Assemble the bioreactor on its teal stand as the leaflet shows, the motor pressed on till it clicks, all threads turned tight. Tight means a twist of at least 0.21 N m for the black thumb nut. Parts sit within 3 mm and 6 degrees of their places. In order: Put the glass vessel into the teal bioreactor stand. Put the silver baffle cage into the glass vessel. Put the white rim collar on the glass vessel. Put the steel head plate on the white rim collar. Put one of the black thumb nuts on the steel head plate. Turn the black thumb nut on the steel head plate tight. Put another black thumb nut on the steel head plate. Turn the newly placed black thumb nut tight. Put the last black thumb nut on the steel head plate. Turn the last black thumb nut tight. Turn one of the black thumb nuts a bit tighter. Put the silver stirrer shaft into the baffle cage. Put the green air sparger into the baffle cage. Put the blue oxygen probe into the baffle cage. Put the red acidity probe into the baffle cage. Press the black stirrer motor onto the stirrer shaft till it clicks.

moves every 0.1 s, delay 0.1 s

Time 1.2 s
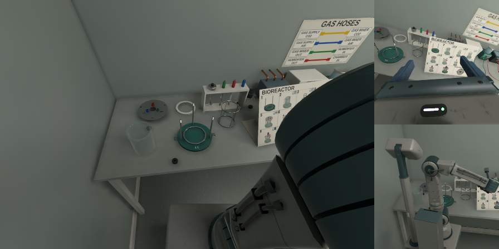C547 R605567321488540591591468526110e527518259

hold
R500497500
R500490500e500491500
R500482500e500482500
R500477500e500476500
R500480500e501477500
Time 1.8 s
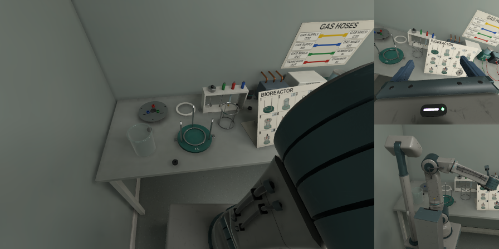C547 R605567321488540591591468526110e527518259

R500487500e501484500
hold
hold
hold
hold
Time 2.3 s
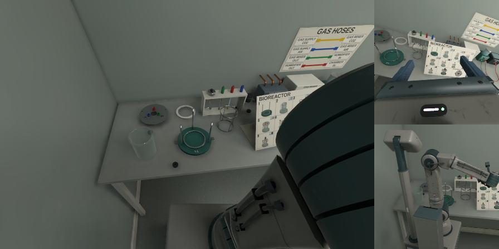C547 R605568321488540591591468526110e527518259

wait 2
R499501501500499499500
R497504504499497498500
R494508508497494495500
R491512512495490492500
R487516515494486489500
R484521518493482487500
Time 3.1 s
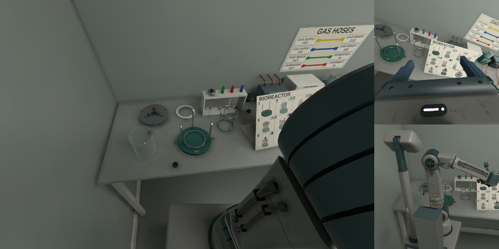C547 R602571325482545587585462537110e529518259

R480525521493478484500
R476528523493474481500
R472530523493469478500
R468532522494465477500
R465534522495460475500
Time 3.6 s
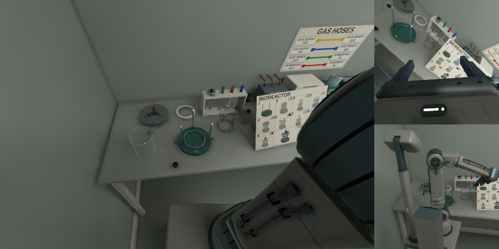C547 R592583334467561572552448568110e533518261

R463535520497455474500
R461535519499450474500
R460534517501446474500
R459533516504441475500
R458531515506437476500
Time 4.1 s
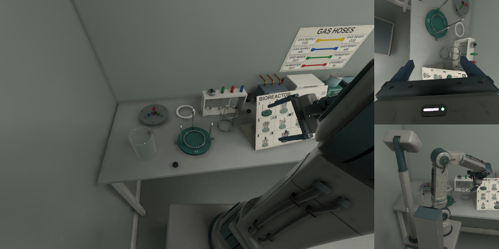C547 R570602345455583533454447571110e540518268

R457529515508433478500
R457526516510430480500e509503516
R455523516512428482500e509503516
R453520517514423484500
R447517519514420486500
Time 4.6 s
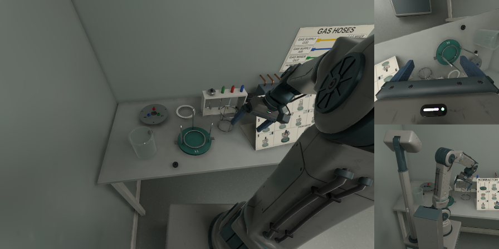C547 R548615352469595501410470469110e544519277

R446513519514423488500
R444510517514424490500e504504517
R441507516514425492500e504504516
R440504514514427493500e504504516
R436500511514428494500e501504515
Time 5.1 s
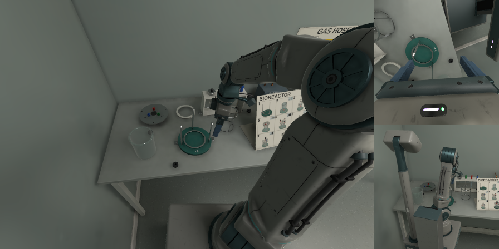C547 R524621359489599498496497400110e546520285

R435497508515431495500e500504514
R435494504515434496500e499504513
R436492500514438496500e499504512
R438490496514443496500e499504512
R441489493514447497500e499504511
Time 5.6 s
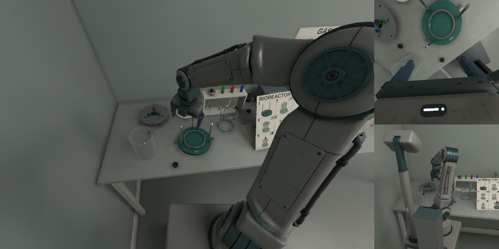C547 R488618362491598515594514470110e546523293

R445488490514452498500e500503510
R450487488513457498500
R456487487512462498500
R462488488511467499500
R468489488510473499500
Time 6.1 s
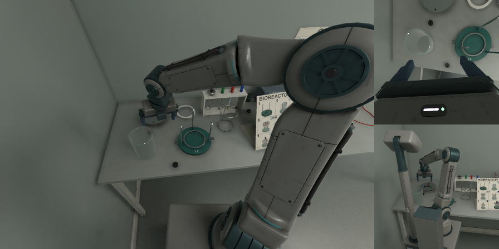C547 R465613357479594526591508542110e545524297

R474491490508479500500
R480493491506485500500
R489495495504490500500
R495497497502495500500
hold
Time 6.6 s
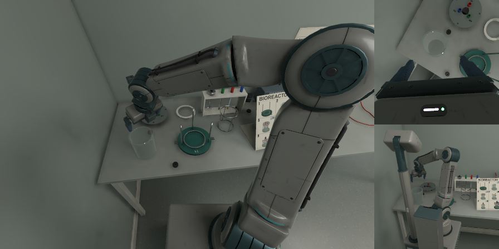C547 R453608352470591530570500571110e545525299

hold
hold
R496513504500500500488
R491528509500500500466
R484545514
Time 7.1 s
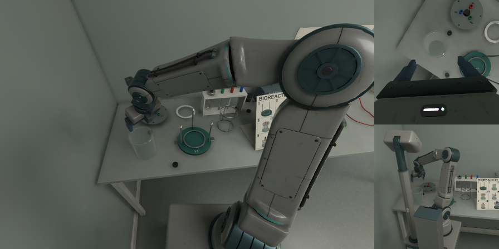C547 R451613353470591530570500572076e542526303

R481555517500500501477
R479562518
R479564519500500500495
R480561519500500500500
R482555518
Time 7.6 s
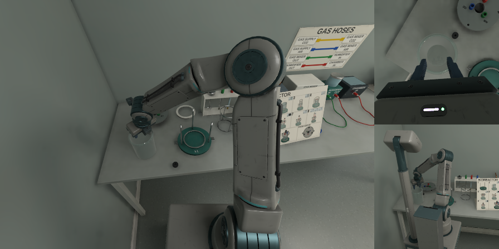C547 R441643362470591529570500572048e526538322

R486543514501499500500
R490530510501498500500
R495515506
R499505503500500500540
R500500500500501501540
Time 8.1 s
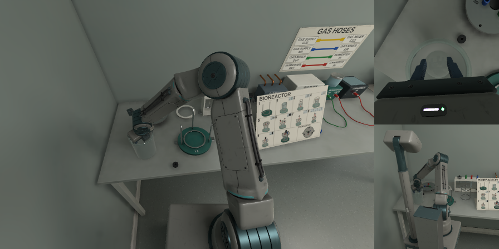C547 R436657366470591529569500573051e518546329

R500499500500502501523
hold
hold
hold
hold
hold
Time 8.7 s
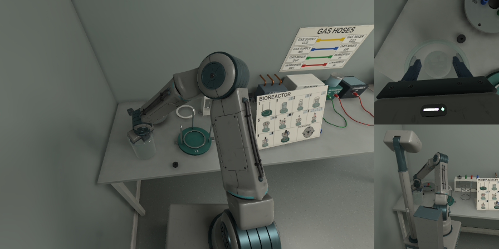C547 R436657366470591529570500571075e518546329

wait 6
R500486500
R501471500
R507452502500503500500
R516443504500507500500
R525438507500510500500
R532439508500512500500
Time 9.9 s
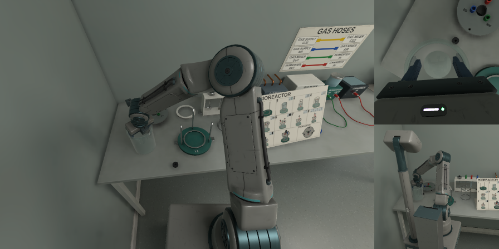C547 R440638367472591531574500567075e528537320

R536439510500514500500e528476466
R538441511501515500500e525478464
R545449513501515500500
R553461515501515500500
R562477517500516500500
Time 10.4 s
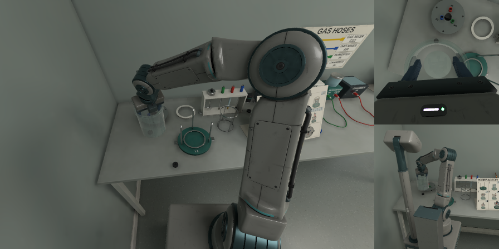C547 R459611373480591537588500548075e541526303

R567491518500515500500
R570498518500514500500
R569498519500514500500
R567501518500514500500
R561508516500513500500
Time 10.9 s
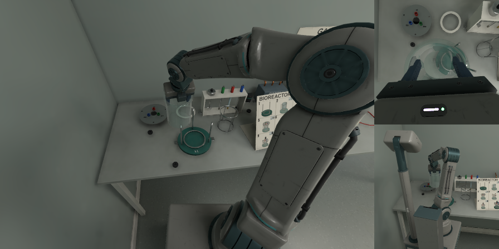C547 R492607383489591541597501525075e548523292

R543527511500509500500
R521543505
R505553501
R500552499
R499543498
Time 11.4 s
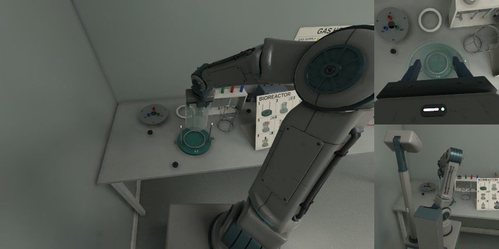C547 R507625387493591542599501514075e551526300

R498531498
R498516499
hold
hold
hold
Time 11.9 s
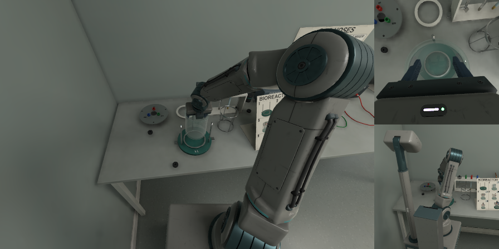C547 R507637387494591542599500514075e549528305

hold
R499513499
R498526498
R496534497
R497530498
R499525497
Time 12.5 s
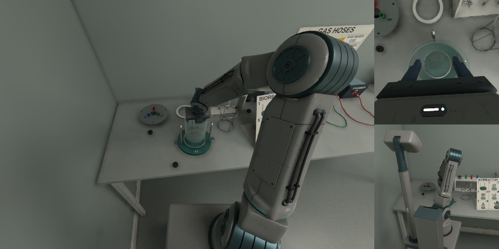C547 R506647387494591542599500514075e546532312

R500518499
R500509499
hold
R500500499
hold
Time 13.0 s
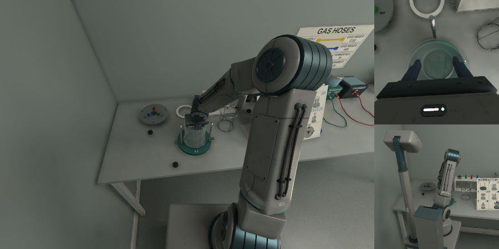C547 R506654386494591541599500514075e543533315

hold
hold
R500500500500500501483
hold
hold
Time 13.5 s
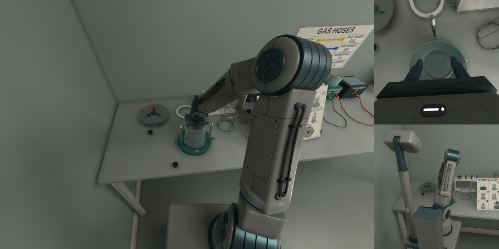C547 R506654386494591541599500514058e543533315

hold
hold
R500492498
R501481496
R501466494
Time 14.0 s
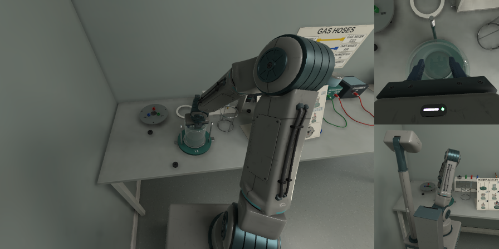C547 R506650386493591542599501514058e544532312

R502456493
R513458500497505500500
R531468512493513501497
R548484525488520503500
R558497532486524504500
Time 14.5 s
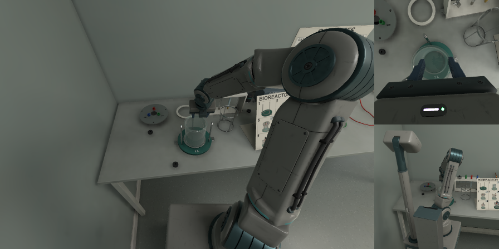C547 R514634388497593537600502503055e551528303

R562504534485526504500
R562505534485526504500
R560505534485525503500
R557504532486524503500e522536535
R547504527489521502500e517533530
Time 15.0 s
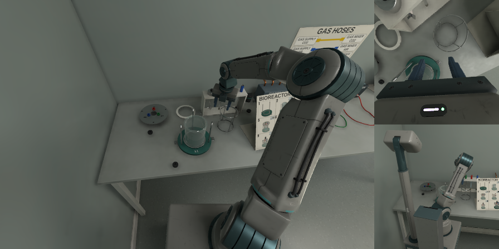C547 R546635406501600508590503456055e567544322

R536502520492516502500
R521501511495509501500
R509500505498504500500
hold
hold
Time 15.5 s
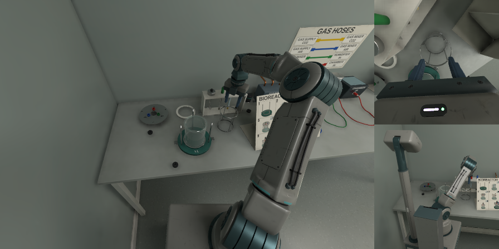C547 R556636412499600500582500443055e570552328

R499511500500497500500
R499523500500495500500
R499534500500492500500
R499536501500492500500
R499533500500494500500
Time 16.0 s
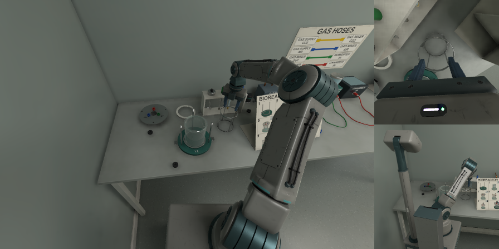C547 R556648412499600500587500450055e572557331

R499525500500496500500
R499513500
R500505500500500500533
hold
R500499500500502500500
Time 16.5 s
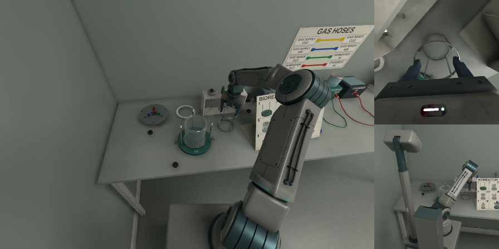C547 R556655412499600500588500453080e572560333

hold
hold
hold
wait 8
R500486500
R499471499
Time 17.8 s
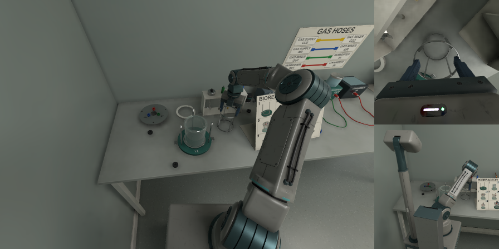C547 R556655412499600500587500452080e572559333

R495453497501501500500
R490444494
R485437491500502500500
R481436488500503500500
R478435487500504500500
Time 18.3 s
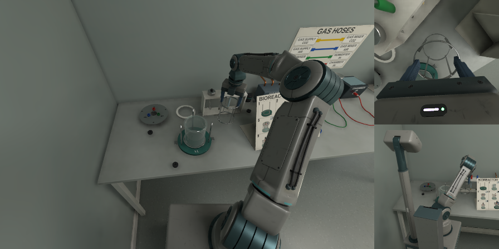C547 R551629409499600500587501450080e567547324

R477436487500504500500
R473439485500504500500
R468446482500504500500
R457463475500503500500
R448483469500503500500
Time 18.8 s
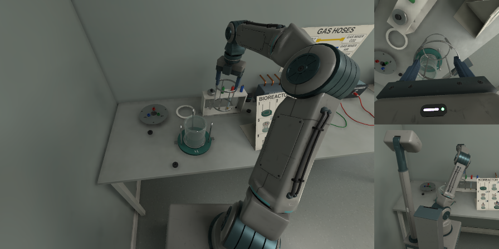C547 R538599401499600501583501444080e557535314

R443500466500503500500e481484480
R443508466500504500500
R448516469499503500500
R455522474500503500500
R472526484
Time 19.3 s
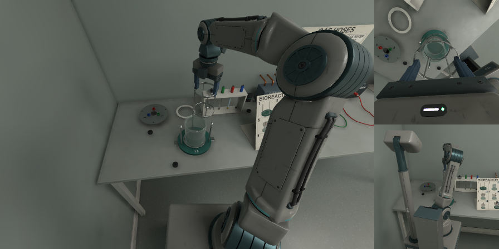C547 R513600386500600500580500440080e549529306

R488525493
R499516499
hold
hold
hold
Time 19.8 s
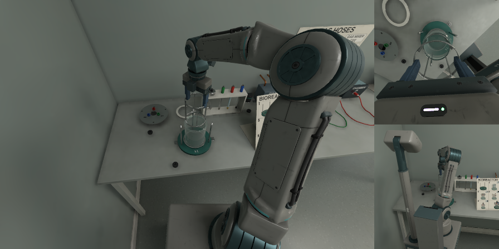C547 R506610382500600500579500439080e547529307

hold
hold
hold
R502504501497500503500
R503509502494500505500
R505512504493500506500
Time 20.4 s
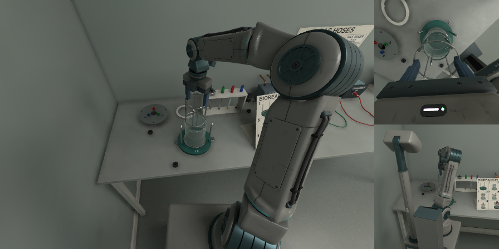C547 R507611382497600497579501439080e549530309

R504510503494500505500
R503509501
R502509500
R502507502501500499500
R502504503502500499500
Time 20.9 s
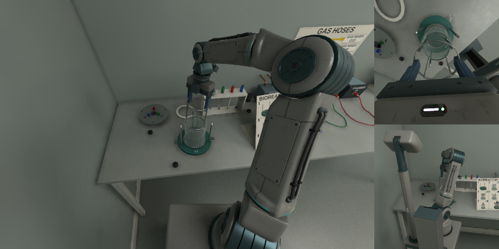C547 R508616383492599491579501439080e552533313

R501503502502500498500
R499504498503500498500
R496505496503500497500
R496504495504500497500
hold
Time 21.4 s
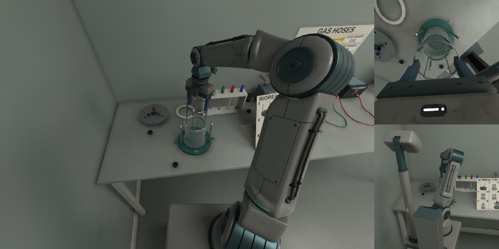C547 R507618383496600496579500439080e550532312

hold
hold
R500500500
hold
R500502499
R499511499501500499500
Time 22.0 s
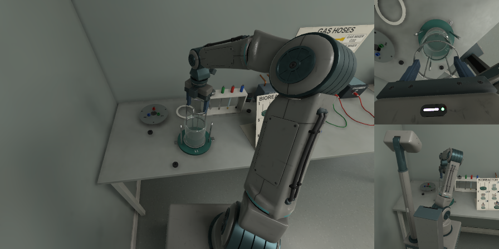C547 R507619382497600497579501439080e549531311

R499520498502500499500
R498529499
R500533499
R500537500
R500536500
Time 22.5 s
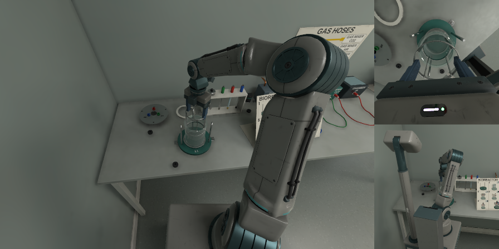C547 R506631382498600499579501439080e549534315

R500531500
R500522500
R500510500
hold
hold
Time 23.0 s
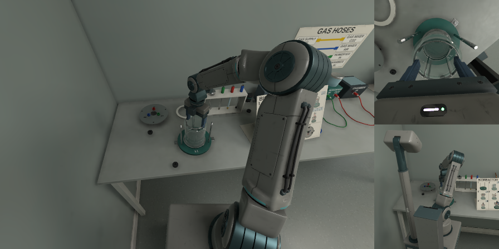C547 R506643382498600499579501439080e550538320

hold
R500500500
R500499500
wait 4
R500502500
R500505500
